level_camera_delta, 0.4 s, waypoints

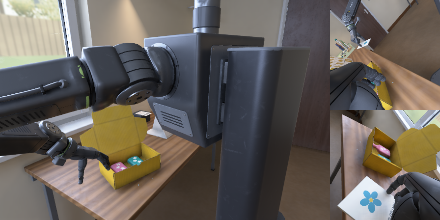R 131 410 953, 0 100 0, -97 0 -23, 39, tips 16 7 100, 13 79 100, 6 38 53, -9 36 47, -19 35 43. L -239 383 542, 8 99 7, -74 11 -66, 80, tips 12 7 104, 18 -85 105, 3 -86 105, -11 -86 102, -23 -82 89. Base. Camera 552, 0 29 96, 100 1 0

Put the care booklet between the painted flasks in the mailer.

R500500501500500500485t499526489i503462490m500500501r501500501l500500500 L500500501500500500501t500500500i500500500m500499500r500499500l500498499 B497519495
